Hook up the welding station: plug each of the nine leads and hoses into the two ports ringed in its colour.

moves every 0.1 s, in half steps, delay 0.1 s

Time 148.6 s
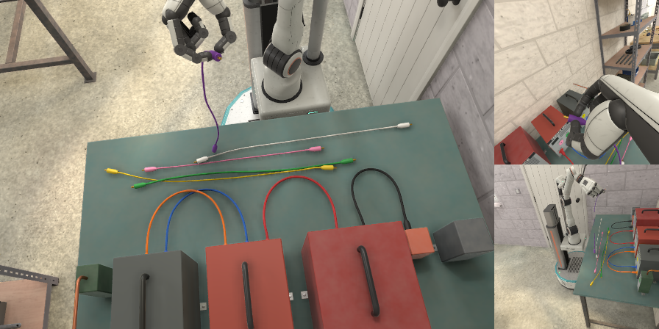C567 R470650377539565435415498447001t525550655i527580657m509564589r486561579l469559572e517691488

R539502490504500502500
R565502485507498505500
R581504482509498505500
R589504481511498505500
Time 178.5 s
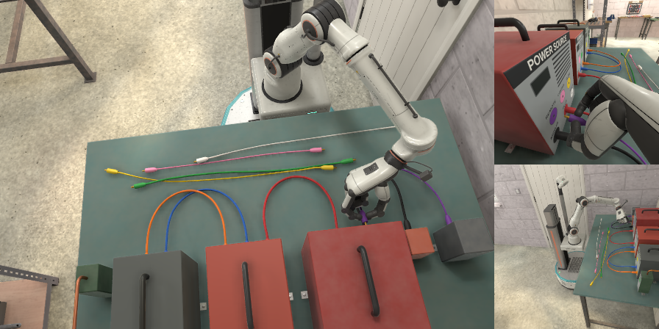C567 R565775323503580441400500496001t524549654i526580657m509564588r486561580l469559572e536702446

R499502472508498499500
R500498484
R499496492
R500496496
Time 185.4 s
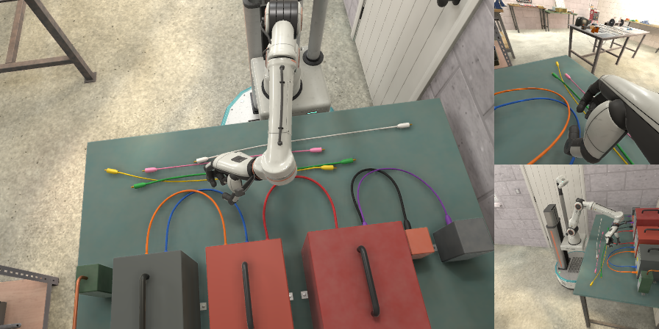C567 R452777348465588469435501576018t524538655i524594657m509562605r486557594l470555584e507698446

R396510526502526500500
R396508526500524500500
R398508526500524500500
R398508526500524500500
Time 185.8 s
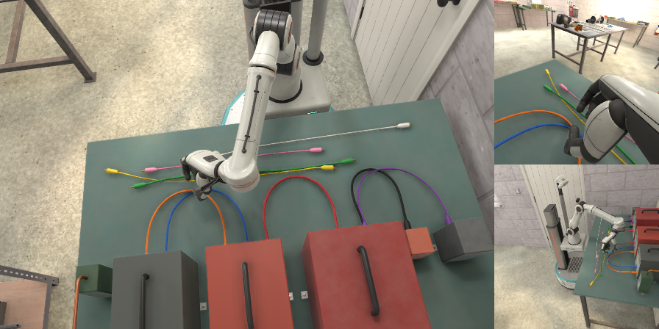C567 R429779354461589477450501587018t524538655i524594657m509562605r486557594l470555584e499701440

R398508526500524500500
R400508526500522500500
R400508526502522500500
R412512525502518500500
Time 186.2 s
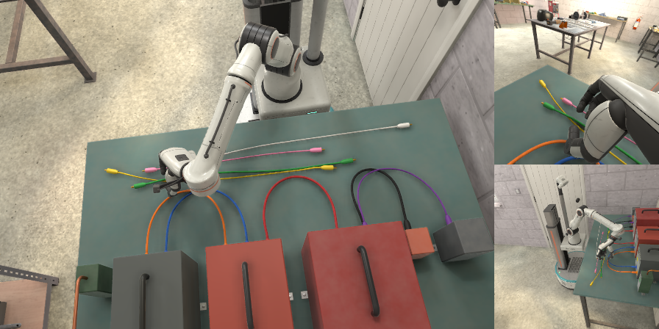C567 R406781360459590484467501594018t524538655i524594657m509562605r486557594l470555584e489707433

R428520521500516502500
R449526515498512502500
R477528506500506502500
R494522503500502502500
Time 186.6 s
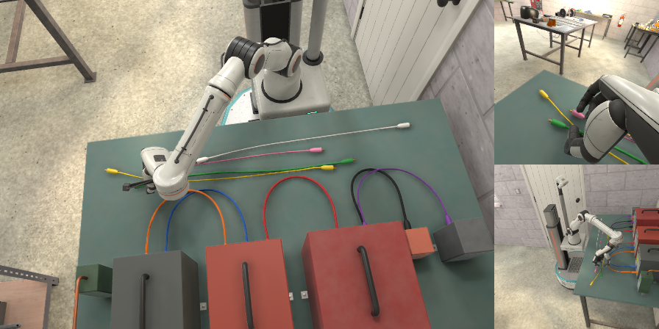C567 R390786365459590490479501598018t524538655i524594657m509562605r486557594l470555584e479714428

hold
hold
hold
hold
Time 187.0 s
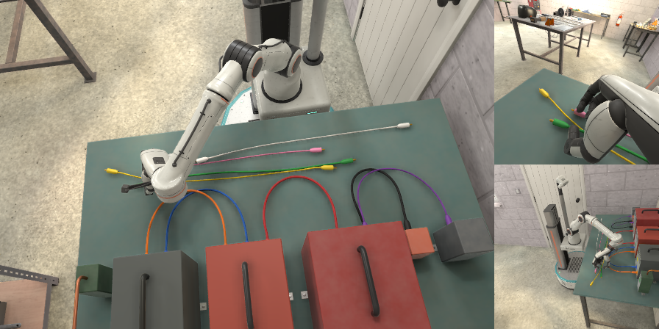C567 R389789365458590491480501598018t524538655i524594657m509562605r486557594l470555584e479715427

hold
hold
R504496504
hold
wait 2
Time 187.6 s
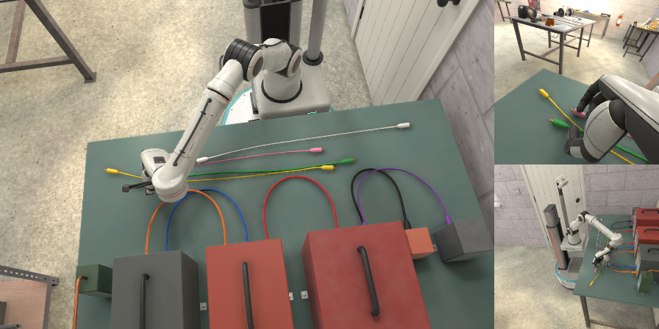C567 R389788365458590491480501598018t524538655i524594657m509562605r486557594l470555584e479715427

R484514498
R463530494500498500500t500504500i500497500
R453546493t500507500i500495500
R457550494498498500500i500495500
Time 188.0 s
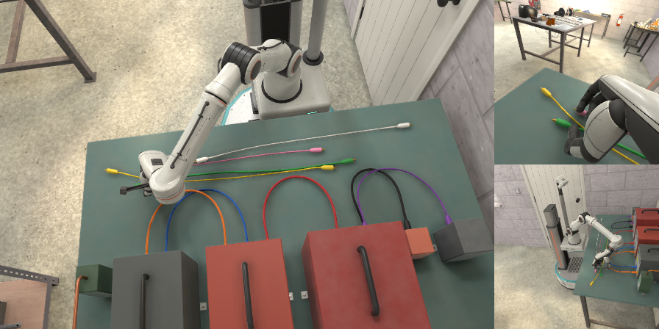C567 R384793364458590491479500598015t524541655i524593657m509562605r486557594l470555584e475720424

R474546497t500502500i500494500
R490536501t500501500i501494500
R500518502t500501500
Rt500503500
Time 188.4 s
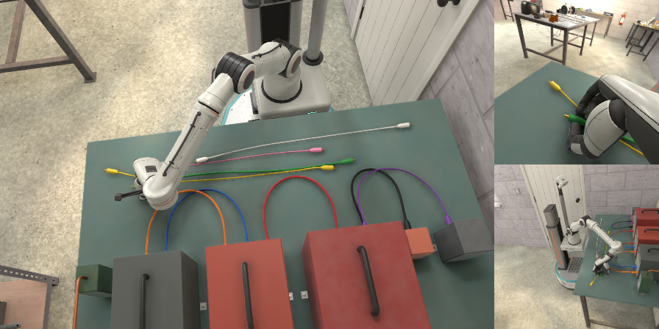C567 R379802363458590490478501598008t524545655i525586657m509562605r486557594l470555584e472723422

Rt500504500
Rt500501499i500497499
Rt501504498i501493497m500500497r500501497l500501498
Rt501508496i502489495m500499495r500500496l501500496
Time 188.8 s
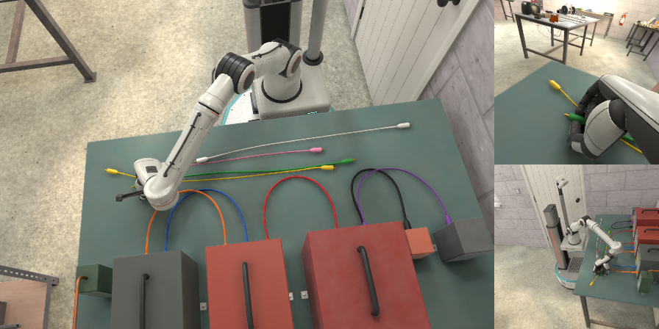C567 R379802363458590490478500598004t524548655i525584657m509562605r486557594l470555584e472723422

Rt501511495i502488494r500500496l501501496
Ri502490495m500500495r500500496l501501496
Ri502490495m500500495r500500496l501501497
Rt502511496i502489495m500500496r500501496l500501497
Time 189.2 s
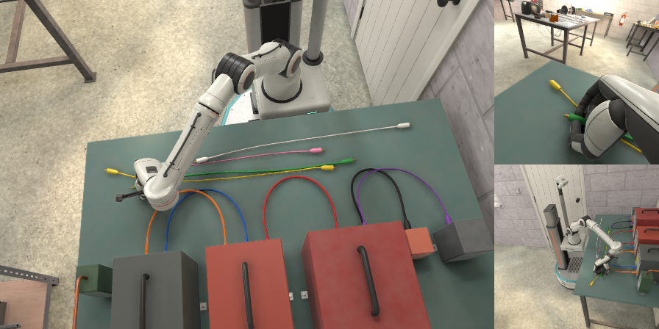C567 R379803363458590490478500598000t524549654i526581655m509561599r486557589l470557580e472724422

Rm500500496r500501496l500501497
Rt501507497i501492497m500500496r499501496l500501497
Rt501504499i501495499m500501496r499501496l500501497
Ri501495498m500501497r499501497l500501497
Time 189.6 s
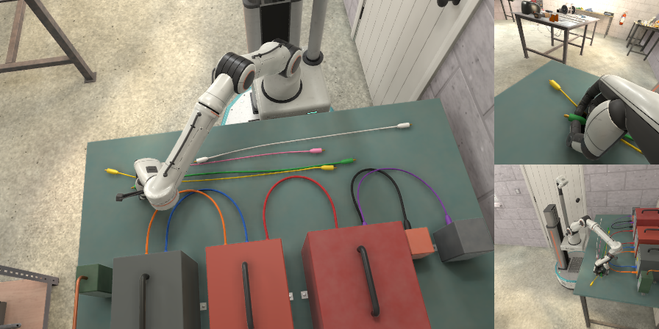C567 R379803363458590490478501598000t524549654i526581656m509561593r486558584l470558575e472723422

R500500502t501506498i501494497m500502498r500502498
R500500502t501508498i501492497m500502498r500502498
Rt501509497i501491496
Rt501510496r499502499
